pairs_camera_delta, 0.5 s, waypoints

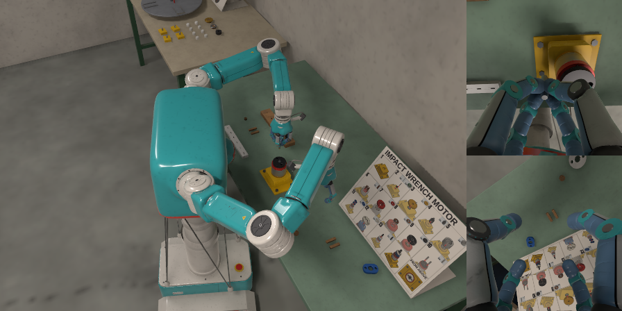R 253 108 1253, 2 68 73, 78 -46 42, 65, tips 0 -39 123, 39 0 123, 0 39 123, -39 0 123. L 185 -51 1638, 2 68 73, 92 28 -28, 3, tips 0 7 123, 7 0 123, 0 -9 123, -9 0 123. Base. Camera 1329, -2 -68 -73

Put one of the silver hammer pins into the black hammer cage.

R: position x=+0 y=+0 z=+0 grip=-1 thumb thumb_x=+0 thumb_y=+0 thumb_z=+0 index index_x=+0 index_y=+0 index_z=+0 middle middle_x=+0 middle_y=+0 middle_z=+0 ring ring_x=+1 ring_y=+0 ring_z=+0 | L: position x=-6 y=+49 z=-51 rotation rx=-0.3 ry=+0.0 rz=+0.0 grip=-3 thumb thumb_x=+0 thumb_y=-8 thumb_z=-5 index index_x=-13 index_y=+0 index_z=-7 middle middle_x=-1 middle_y=+13 middle_z=-7 ring ring_x=+14 ring_y=+0 ring_z=-8 | base forward=+0 left=+0 turn_left=+0.0
